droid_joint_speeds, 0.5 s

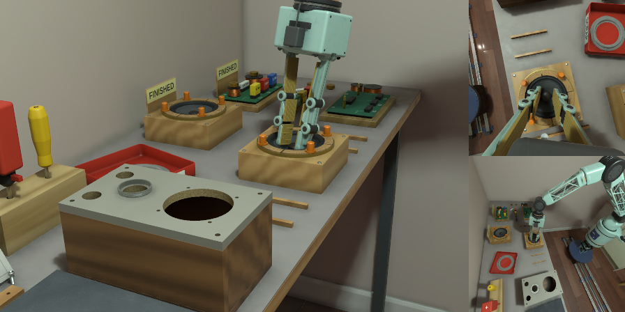R joints 5 53 77 18 48 -86, 991 0 926, 8 22 -97, 94 -35 0, 35. Torso joints 143. Camera 614 1003 1316, 42 -83 -38, -90 -45 -2

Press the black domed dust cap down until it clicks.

[-0.06, -0.01, -0.06, -0.25, 0.07, 0.23, 0.80, 0.000]
